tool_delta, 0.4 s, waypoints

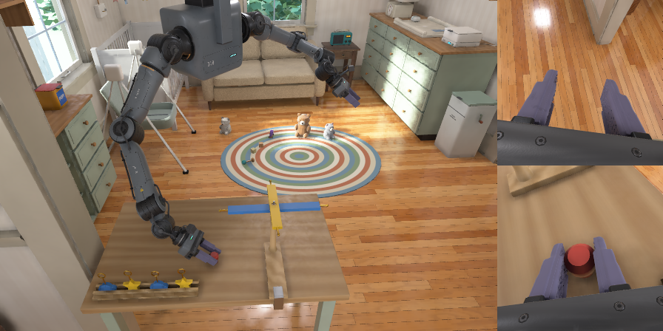R -143 906 717, 81 55 -19, -23 -1 -97, 33. L 491 641 1393, 74 63 -22, -29 0 -96, 52. Base. Camera 937, -2 58 81, 100 3 0

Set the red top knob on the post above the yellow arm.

R521461445500500500490 L499500500 B500500500
